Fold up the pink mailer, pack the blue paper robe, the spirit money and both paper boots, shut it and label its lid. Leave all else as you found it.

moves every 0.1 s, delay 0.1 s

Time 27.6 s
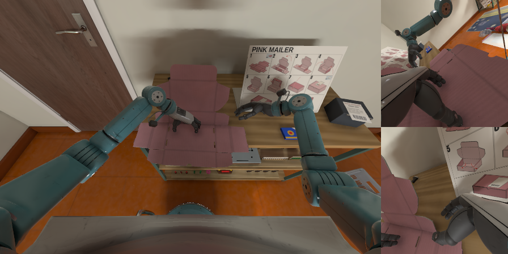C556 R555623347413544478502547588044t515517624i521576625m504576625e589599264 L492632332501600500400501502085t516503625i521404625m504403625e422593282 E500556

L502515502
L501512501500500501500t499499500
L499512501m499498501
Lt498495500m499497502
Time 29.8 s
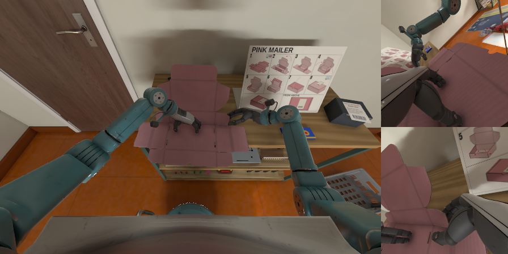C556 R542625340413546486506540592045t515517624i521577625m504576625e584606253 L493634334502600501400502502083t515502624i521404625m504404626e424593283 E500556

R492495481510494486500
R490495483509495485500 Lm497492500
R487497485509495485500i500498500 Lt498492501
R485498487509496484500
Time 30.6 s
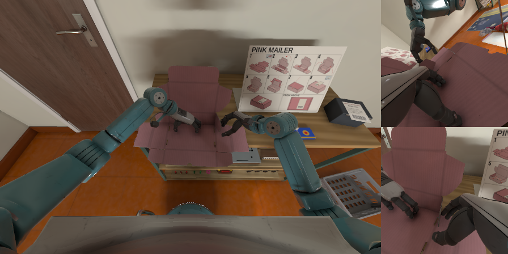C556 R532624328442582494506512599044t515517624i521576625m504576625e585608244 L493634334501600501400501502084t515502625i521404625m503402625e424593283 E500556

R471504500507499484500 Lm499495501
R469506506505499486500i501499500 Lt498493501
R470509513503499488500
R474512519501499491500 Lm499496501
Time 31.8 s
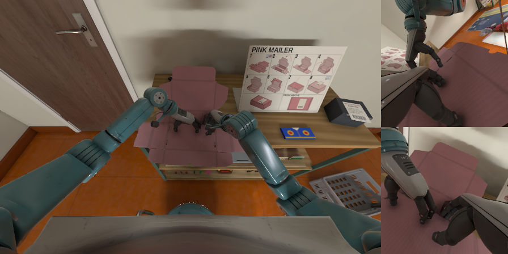C556 R518627333466594502506500600044t515517624i521576625m504576625e574609254 L493634334502600501400502502084t515503624i521404625m504403625e424593283 E500556

R529480491500500507500
R530476496500500507500 Lt497493501m499497501
R531470498499500505500
R531463498 Lm499498501
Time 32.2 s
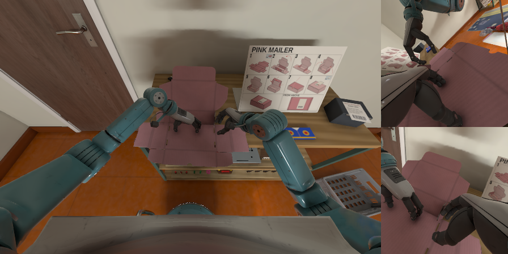C556 R529617329457590503506500600044t515517624i521576625m504576625e584608249 L493634334502600501400502502084t515503624i521404625m504403626e424593283 E500556

R523468498
R511484499500500500500
hold
hold
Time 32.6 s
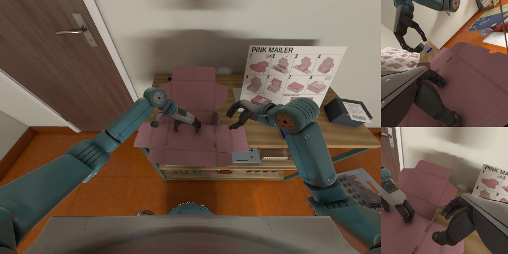C556 R537606327457590503506500600044t515517624i521576625m504576625e591604251 L493634334502600501400502502084t515503625i521404625m504403626e424593283 E500556

Lm499498500
R500502501500499500500t500497500i500503500m500503500
R502502499504493499500
R504503496508488498500
R505503495510485497500
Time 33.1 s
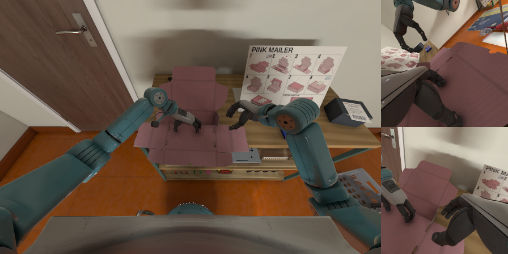C556 R538607327457590503499496600049t515515624i521579625m504579625e594603248 L493634334501600501400501502085t515503625i521404625m504403625e424593283 E500556

R504503494510484497500
R504503494510484497500
R504503494510485497500
R504504495510485497500 Lm500499501
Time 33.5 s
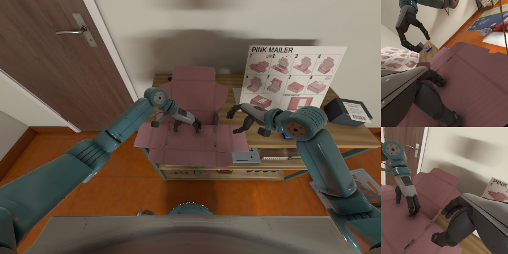C556 R539608324460591507479483596049t515515624i521579625m504579625e600601243 L493634334501600501400501502085t515503624i521404625m504403625e424593283 E500556

R504504495509485497500 Lt497492500m500499502
R505503495509484497500
R505503494510484497500
R504504494510484498500
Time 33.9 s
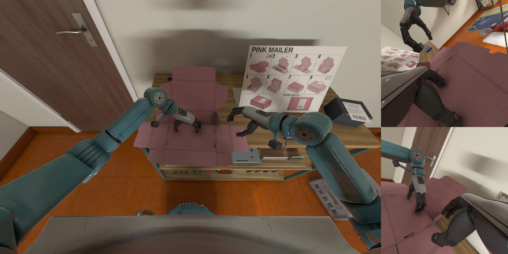C556 R541609321462592512457471585050t515515624i521579625m504579625e607596239 L493634334501600501400501502085t515503624i521404625m504403625e424593283 E500556

R504504494510484498500
R504504494510485497500 Lt497492501
R505503494510485497500 Lm499500501
R505503494510484497500
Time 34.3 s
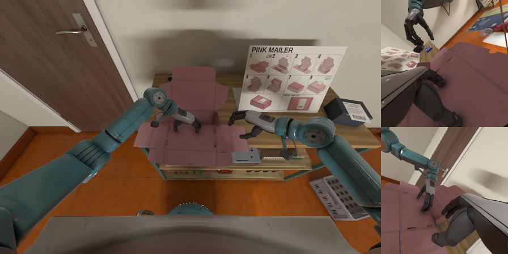C556 R543610319463591517437462568050t515515624i521579625m504579625e613590236 L493634334502600501400502502085t515503624i521404625m504403625e424593283 E500556

R505503494510484497500
R504504494510485497500
R503504492510485497500
R502505489509484497500
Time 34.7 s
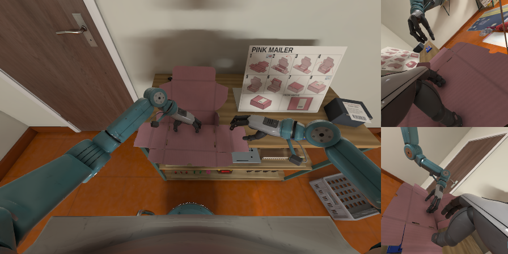C556 R545611315462590523421456543050t515515624i521579625m504579625e617586234 L493634334502600501400502502085t515503624i521404625m504403625e424593283 E500556

R500506486509484498500
R499507484510484499500
R498508481510484499500 Lt497491502
R497509479509483499500
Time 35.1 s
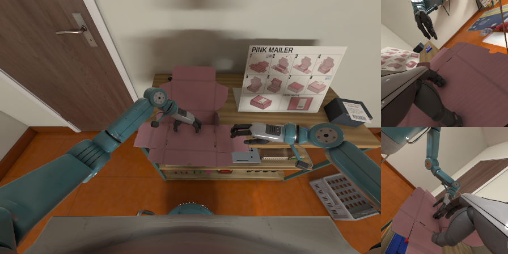C556 R544613308458587527413453516050t515515624i521579625m504579625e617586230 L493634334502600501400502502085t515503624i521404625m504403625e424593283 E500556

R496509478509484498500
R493511478510485498500 Lt497491501m500500502
R489514477511487498500
R484518477513489497500
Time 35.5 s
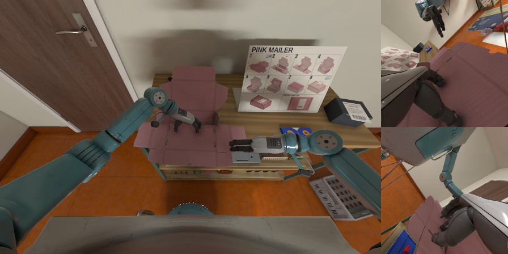C556 R542617299454584530411455489050t515515624i521579625m504579625e615588226 L493634334501600501400501502084t515503625i521404625m504403625e424593283 E500556

R478521476514491496500
R473525476515494495500 Lt499496500i500502500m500501500
R470529476516496495500 Lt500494501i500505501m500502500
R470532479517497496500 Lt500489501i500507501m500504500
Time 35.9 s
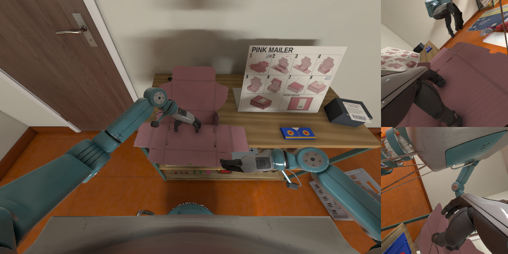C556 R533625290455580540411464472050t515514624i521579625m504579625e612591220 L493634334502600501400502502084t515503625i521404625m504403626e424593283 E500556

R472533485516499496500 Lt500491501i500504501
R478537495514501496500 Lt500493501i500501501m500502501
R484537503511501496500 Lt500495500i500499500
R492524504506501498500 Lt500496501m500501501
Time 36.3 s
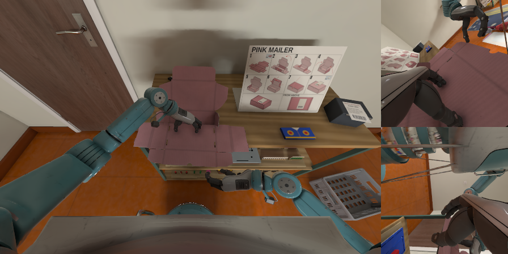C556 R522639284458570558410477463050t515514624i521579625m504579625e603597211 L493634334501600501400501502083t515504625i521407626m504404625e424593283 E500556

R498509502502500499500 Lt500495501
Lt500496501m500501500
Lt499497500i500499500
hold
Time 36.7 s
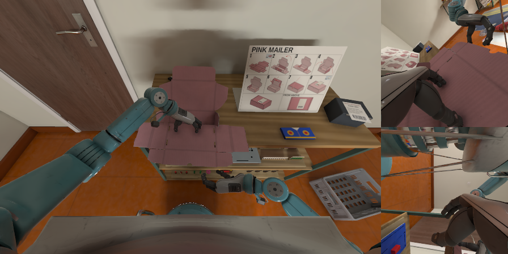C556 R520645285460568562409481462050t515514624i521579625m504579625e599599210 L493634334501600501400501502083t516504625i521407626m505404625e424593283 E500556

R500502510 Li500498500
R501505524 Lt499498501
R501499528 Lm500500501
R501483520499501500500
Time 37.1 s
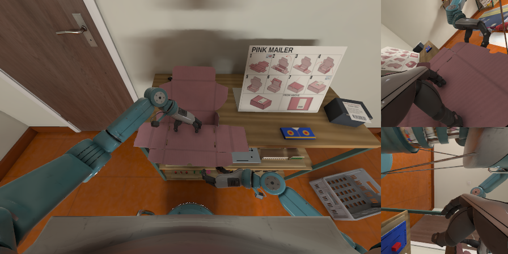C556 R520646291460568562409481462050t515514624i521579625m504579625e598601214 L493634334501600500400501502083t516504625i521407626m504404625e424593283 E500556

R501472514497502499500 Lt500497500i500499500m500501501
R501468515494503498500 Lt500493500i500501500m500502500
R501470518489505498500m499500500e498504521 Lt500489501i500504501m500503501
R500476517485507498500m498499500 Lt500490501i500503500
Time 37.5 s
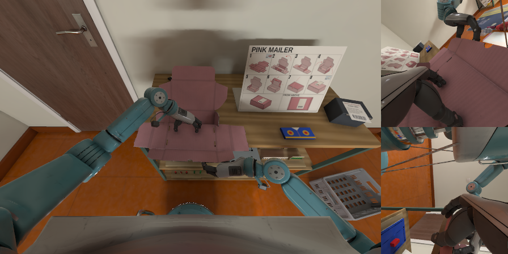C556 R520635296463573558408481466050t516514624i521579625m506580625e600601220 L493634334501600501400501502083t516504624i521407626m504404625e424593283 E500556

R499483515483508498500 Lt500492501i500502500m500502500
R499486515482509498500m498499500 Lt500495501i500501500
R500487516482509497500m498499500 Lt500496501i501500500m500501501
R500489517482508496500 Lt500497501i501499500
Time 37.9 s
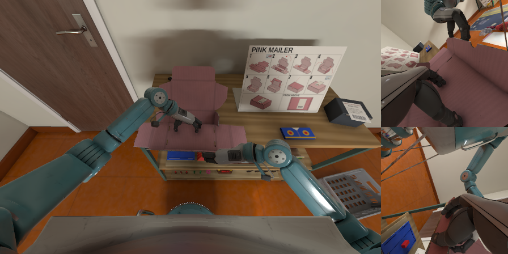C556 R521628301471586542404477481050t515514624i521579625m505580625e597603230 L493634334501600501400501502083t516503624i520407626m504404625e424593283 E500556

R500491518482508495500m498499500
R500492520482508495500m498498500 Lt499498500i500498500
R499495521483508494500 Lt499497500i500499500
R499498523484507492500m498498500 Lt500495500i500501500
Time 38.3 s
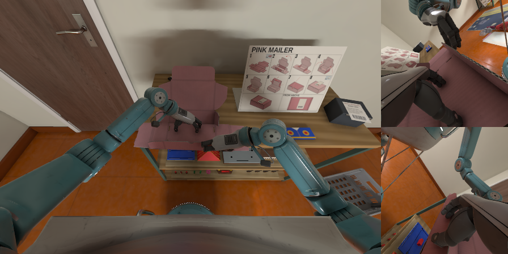C556 R521625307483597518401483498050t515514624i521579625m504580625e592604248 L493634334501600501400501502084t516504624i521405626m503404625e424593283 E500556

R500503522486506491500
R500509519488504492500 Lt500496501i500501500
R500513513492502494500 Lt500497501i500499500
R501513508496501497500
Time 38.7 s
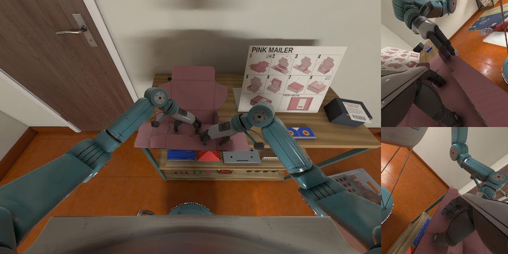C556 R521627314493600502400493504050t515514624i521579625m504579625e587602260 L493634334501600501400501502084t515503624i521406626m503404625e424593283 E500556

R503512505
Lt500498500
Lt500497500
Rm499500502 Li500501500
hold
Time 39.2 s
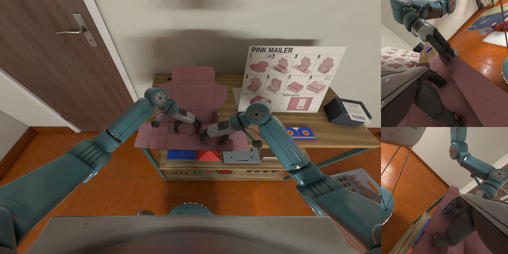C556 R521627314493600501400493504049t516514624i521579625m504578624e586602261 L493634335501600501400501502084t515503624i521406626m503404625e425593283 E500556

Rm499501503 Lt500498501i500499500
Rm498501503 Li500499500
Lm501500501
Rm498501503 Lt500498500
Lt500495500i500502500m501501500
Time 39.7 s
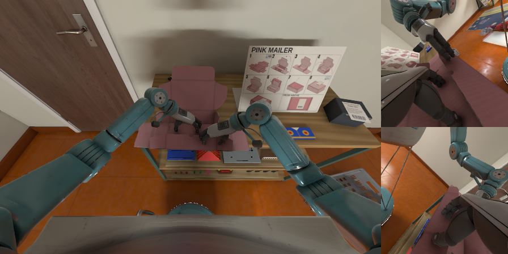C556 R521627314493600502400493504049t516514624i521579625m504578624e586602261 L493634335501600501400501501084t515503625i521405626m503404625e424593283 E500556

Rt498500500m498502503 Lt500493501i500504501m501502501
Lt500494501i500502500
Rm498502503 Lt500495501m501501501
Rm498503503 Lt500496501i500501500
Rt498499500 Lt500497501
Rm498503503 Lt500498500i500499500
hold
Lt500496500i500501500
Rm498504503 Lt500497501i500499500
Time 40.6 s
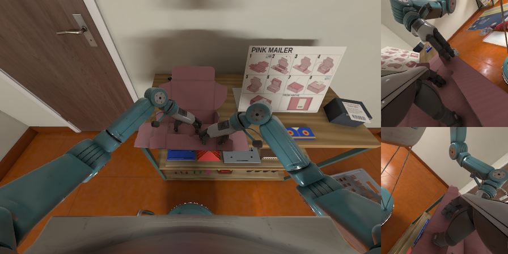C556 R521627314492600502400492505049t515515624i521579625m504578625e587602261 L493634335501600501400501502084t515503624i521406626m503404625e425593283 E500556

hold
Lt500498501
Rm498505503 Lt500498500
Lt500495500i500502500
Lt500492501i500503501m501502501
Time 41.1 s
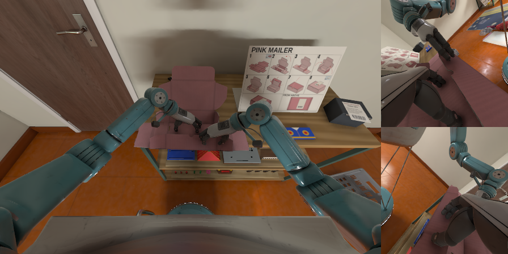C556 R521627314492600502400492505049t515515624i521579625m504578625e587602261 L493634335501600501400501502084t515503624i521405626m503404625e425593283 E500556

Lt500493501i500503500
Rm497505503 Lt500495501i500501500
Rm497506503 Lt500496501m501501501
Lt500497501
Rt498498499 Lt500498500i500499500
hold
Rt498498500 Lt500496500i501500500
Lt500497501
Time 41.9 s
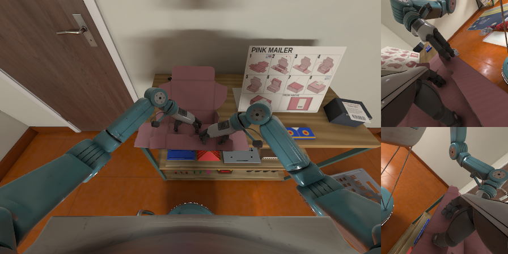C556 R521627314492600502400492504050t515514624i521579625m504579625e587602261 L493634335501600501400501501084t515503624i521406626m503404625e424593283 E500556

Rm498507503
Lt500498501i500499500
R502509503t499498500 Lt500498500
R503506501500501497500e498502497 Lt500496500i499500500
R505498496502501498500 Lt500493501i499503501m501502501
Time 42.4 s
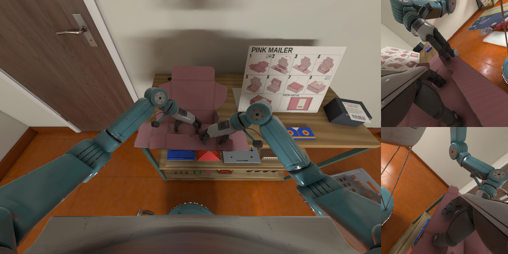C556 R521627314493600502400493505050t514514624i521579625m504579625e587602261 L493634335501600501400501501084t515503625i522405626m503404625e424593283 E500556

R507490488503501500500t500499500 Lt500494501i500503500
R511489479504501503500t501501500m499503501 Lt500495501i500501500m501501501
R516491472505500504500m500499500 L497511498499501501500t500496501
R522493470505500504500 L497506497
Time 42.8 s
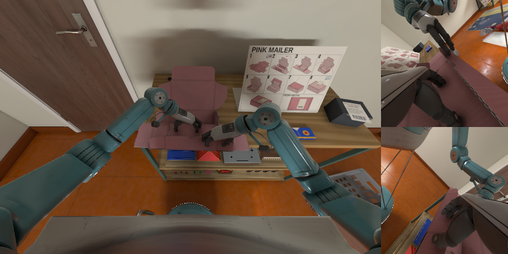C556 R524623309491599507401491505054t514513624i521579625m502586628e591603254 L493634334501600501400501502083t515503624i521406626m503404625e424593283 E500556

R528492473505500503500m501496498 L497500496499502501500t499497500i500499500
R536485479505499501500m501495498e531485466 L498494495499503501500t500497500i500501500
R540479485506499500500m501496498e530481471 L500490496t500495500i500502500m501502500
R527485492m501498499 L501492498500501500500t500503500i500498500m500499500
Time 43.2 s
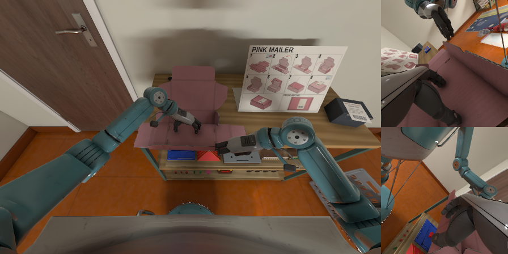C556 R535618297487598515401486504051t515514624i521579625m503581626e603599238 L492633333500600500400500504080t515500625i521406626m504405626e424592282 E500556

L500497499
hold
hold
hold
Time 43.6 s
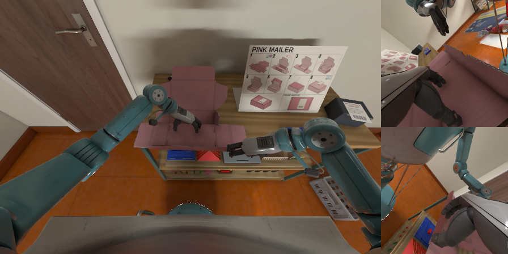C556 R542614295487598518401486503050t515514624i521579625m504579625e608595234 L492630332500600500400500505084t515503625i521404626m504404626e423592283 E500556

hold
R500501500
R500501499 L501502500
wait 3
R490495521497500498500t500494500i500506500m500506500 L494479497t500496500i500504500m500505500
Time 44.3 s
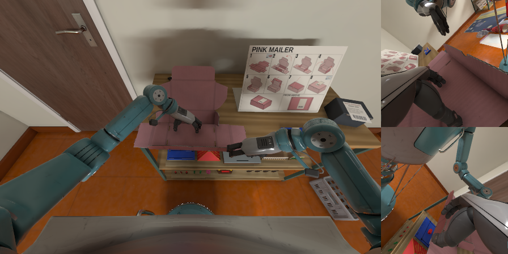C556 R542614295487598518401487503050t515514624i521579625m504579625e608595234 L493631332500600500400500505084t515503625i521404626m504404626e423592283 E500556

R479489542493500495500t500489500i500512500m500512500 L488459495500499500500t500491500i500510500m500511500
R474486553492500494500t500484500i500516500m500516500 L478454494499498500500t500490500i500510500m500512500
R473487551492500494500e462495570 L471460492498497500500t500491500i500510500m500512500
R472487548493500494500 L472471494497495498500t500491500i500510500m500510500
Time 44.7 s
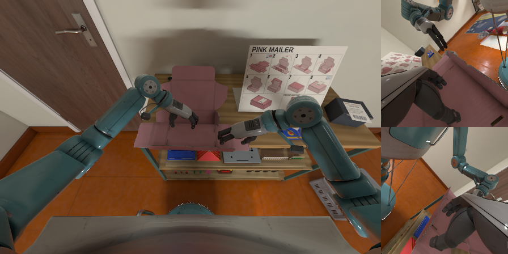C556 R536611309493599510400492504072t515504624i521591626m504591626e601595255 L488617330500600500400500504067t515495625i521413626m504413626e418589284 E500556

R469490544494500495500 L477482499495492497500t500491500i500509500m500505500
R462499535496500497500 L481494503492488497500t500493500i500504500m500504500
R457508524 L484500506491485496500t500499499i500504499m500503499
R459522514 L486504507491483495500t501489498i500510498m500506498
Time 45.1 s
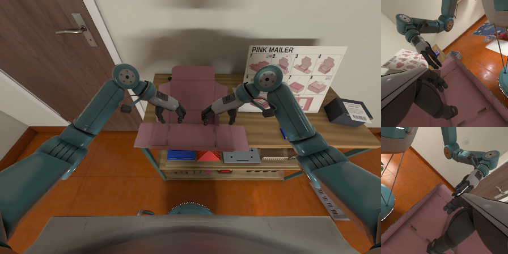C556 R520608328500600499400500503084t515497624i521596625m504596625e580590281 L477609329505600492401504489047t515484625i521423626m504423626e409588281 E500556

R466535509 L486505508490483495500t500499500i500501500m500501500
R476543505 L486505508490483496500i500497500m500498500
R484543503 L485504508491483496500i500495501m500497501
R491537501 L485504507491483496500t500501500
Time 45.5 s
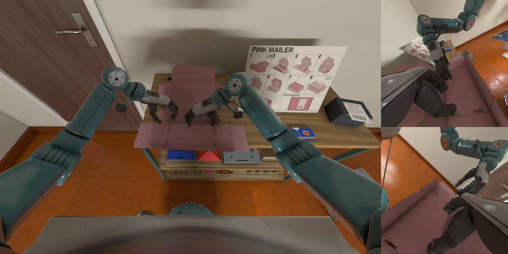C556 R508620332501600500400501504085t515497624i521596625m504596625e573593281 L472610332514597482406507467041t515482624i521426625m504425625e407589278 E500556

R495530500 L486505507491484495500
R498525500 L486505507491484495500
R499521500 L485505507491483495500
R500514499 L485505507491483496500
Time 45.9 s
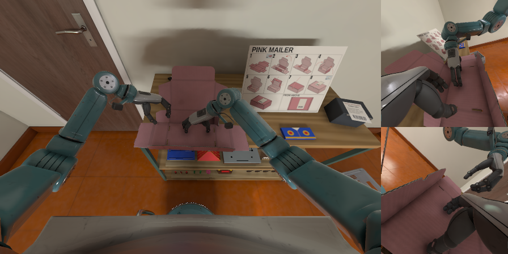C556 R505634332500600500400500504084t515497624i521596625m504596625e570596278 L466612335526593474418507444044t515483625i521424626m504423625e404591274 E500556

R501513499499500498500 L485505508491484496500
R502513499t501502501m499503501 L486505508491484496500
Rt501503501m499504502 L486505507491483495500
Rt501504501 L485505508491483495500
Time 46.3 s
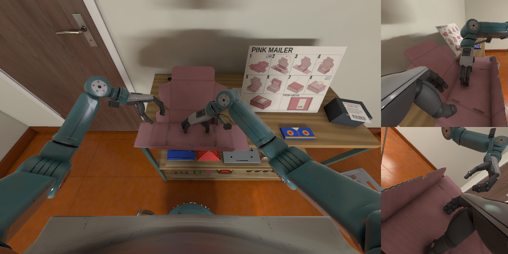C556 R504634333499600501400499504085t515495624i522596625m505594624e569596279 L460614338539587469434503425044t515483625i521424626m504423625e401592271 E500556

Rm498505502 L485506508491483496500
Rt501504501m498506502 L485505508490483496500
Rt501505501 L485505507490484495500
Rm498507502 L485505507491484495500
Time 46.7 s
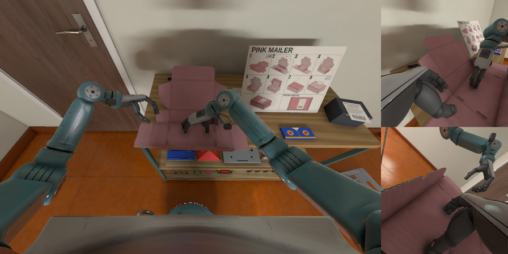C556 R504634333499600501400499503085t515495624i521596625m505594625e570596279 L454615340553579469455495411044t515483625i521424626m504423625e399594267 E500556

Rt501505501 L485506507491483496500
Rm497508502 L486506507491483496500
Rt501506500 L486505507491484496500
Rm497508501 L486505507491484496500
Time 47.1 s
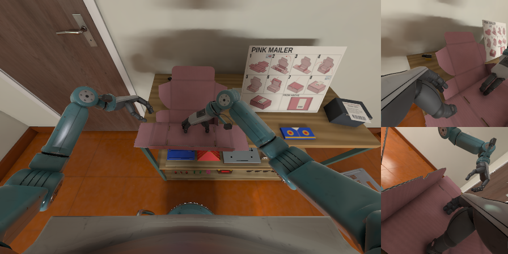C556 R504634333499600501400499503084t515496624i521596625m505594625e570596279 L449617343565571474478485404044t515483625i521424626m504423625e398595264 E500556

Rm497509501 L486505507491484496500
Rt501506501 L491504504494490497500
hold
Rm497509501
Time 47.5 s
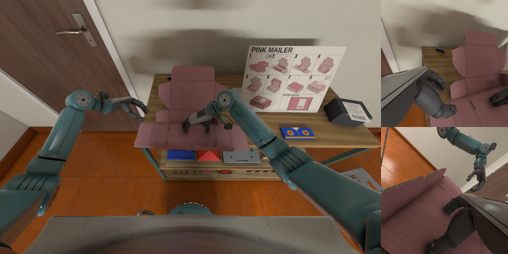C556 R504634333498600501400498503084t515496624i521596625m504595625e570596279 L444618345574565480496474403044t515483625i521424626m504423625e397596261 E500556

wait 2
Rm497510501
Rt501506502 L500501502
L499501503
Rm497510501
Rt501506501m497510501
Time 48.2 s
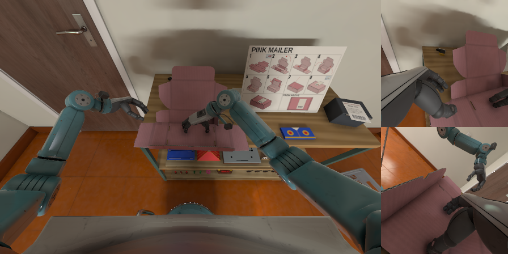C556 R504634333499600501400499503084t515497625i521596625m504596625e570596279 L444618346573565480496474403044t515483625i521424626m504423625e397596262 E500556

hold
Rt501503500i500498500m499502500
Rt500507501i499494501m500498500
Rt500512501i499491501m500495500 L501505504498499498500
Rt500512502i500495501m500497501 L503511508494498495500
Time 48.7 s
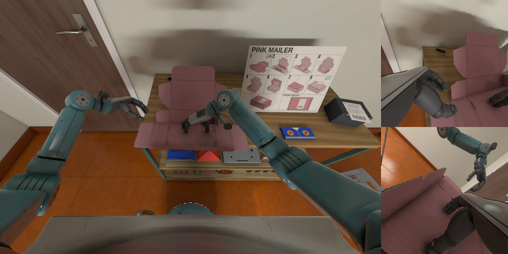C556 R504634333499600501400499503084t515496624i521594626m504595625e570596279 L444618346574564480496474403044t515483625i521424626m504423625e397596262 E500556

Rt500509501i500497500m500498500 L505515511490497493500
Rt500506501i500499500m500499501 L506517511489496492500
L505517512490496491500
Rt500505501i500500501m500500501 L505517512490496492500
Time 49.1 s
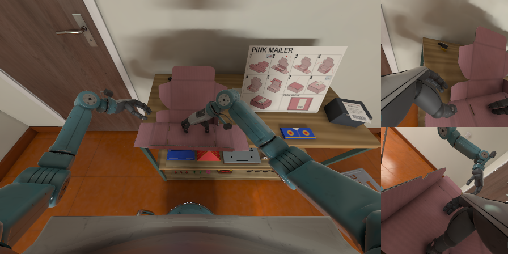C556 R504634333499600501400499504083t515496624i521594625m504595624e570596279 L446624349581553475497462408044t515483625i521424626m504423625e401596266 E500556

Rt500504501 L512514508492496492500
Rt500503501i500501500 L523509501496496491500
Rt500505501i499500500 L525503493501497495500
Rt500509501i499497500m500498501 L518496487507500502500
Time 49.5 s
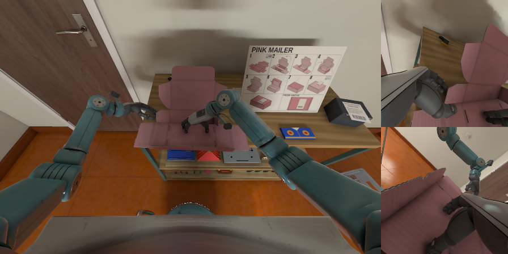C556 R504634333499600501400499504083t515496625i522593626m504595625e570596279 L453628351588540476496454411044t515483625i521424626m504423625e407597269 E500556

Rt500512501i499495500m500497500 L510492483510503508500
L507491480511505512500
L508491481511506514500
Rt500509501i500497501m500499501 L510493482511505515500
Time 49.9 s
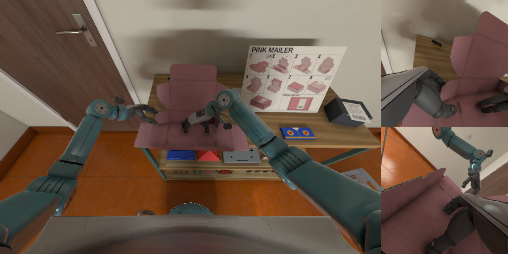C556 R504634333499600501400499504083t515496624i521593626m504595624e570596279 L457625343581555479498467406045t515483625i521423626m504423625e405601261 E500556

Rt500507501i500499501 L512494484511505515500i500501499
Rt500505501m500500501 L514495486511504515500i500502499
Rt500504501i499500500 L517497488510504515500
L519498489510503516500
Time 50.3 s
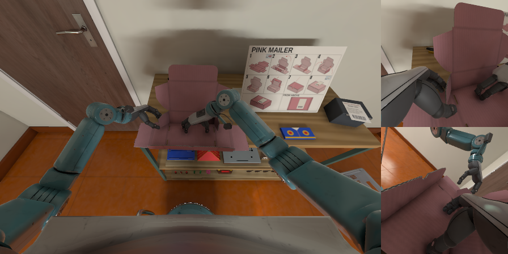C556 R504634333499600501400499504083t515496625i521593626m504595625e570596279 L463623336563577486497485401044t515482624i521423625m504423625e402602255 E500556

Rt500507501i500498500m500499501 L522500491510503516500i501502500
Rt500509501 L526502493510502516500
Ri500497500 L530504499508501515500
Rt500508501i499498500 L533508505506501513500
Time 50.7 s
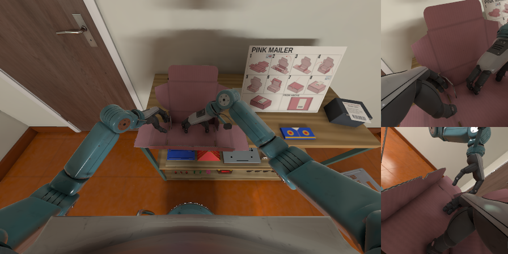C556 R504634333499600501400499504083t515496625i522594626m504595625e570596279 L471623333545589496497497400043t515482624i521425625m504423625e405603256 E500556

Rt500507501 L531513511503501511500
Rt500506501i499499500 L525517515501500508500i500499501
Rt500504501i499500500m500500501 L517514514500500505500
Ri500501500 L508508508
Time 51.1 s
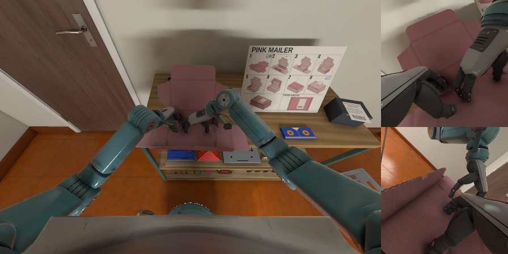C556 R504634333499600501400499504083t515496624i521593626m504595625e570596279 L483629338531595499496500400044t515482624i522424626m504424625e419605263 E500556

Rt500503501 L501502503
Rt500503500 L497499500500500499500
Rt500505500i500499500 L490494496500500497500
Rt500507501m500499501 L481487491500500495500
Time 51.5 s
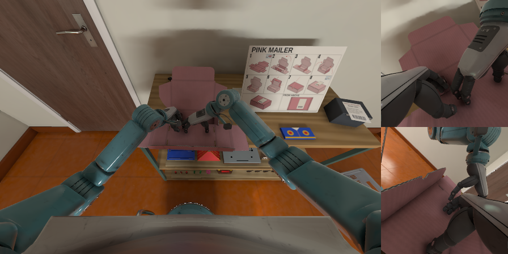C556 R504634333499600501400499504083t515496624i521594626m504595625e570596279 L483629338532595499496501400044t515482624i522424626m504424625e419605263 E500556

Rt500506501 L474482491499500494500
Rt500505501i499500500m500500501 L471480496499500493500
Rt500504501 L470476500499500493500
Ri500501500 L469470501499500495500
